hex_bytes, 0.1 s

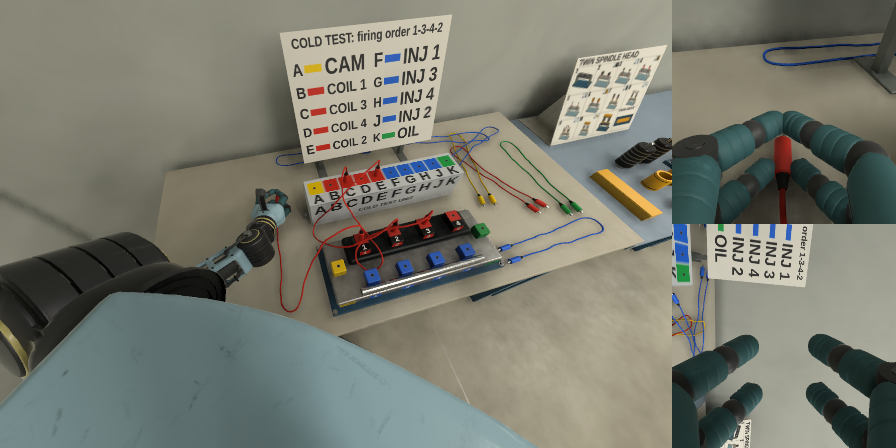R 454 153 228, -33 21 92, -16 -97 16, 30, tips 19 -23 131, 19 23 131, -19 23 131, -19 -23 131. L -182 534 426, -1 36 93, 100 0 2, 0, tips 19 5 130, 19 -6 130, -19 -13 132, -19 11 131. Base. Head 25 58. Camera 1391, 0 85 53, 100 0 0

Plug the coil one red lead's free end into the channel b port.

800800800800800800BB180080080080080080080080080080080080080B7FF7FC800800800FFA800800800800800800800800800800800800800800800800800
